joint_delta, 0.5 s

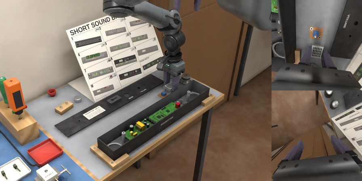R joints 31 -9 -4 78 -17 -110 24, 580 -131 237, 0 0 -100, 0 100 0, 94. L joints 59 16 -108 82 -59 -25 79, 369 65 21, 0 0 -100, 96 27 0, 35. Torso joints 743. Base. Camera -614 724 835, 73 -37 -58, -45 -89 0

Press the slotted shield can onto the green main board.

L553590520702411474613490 B500500500
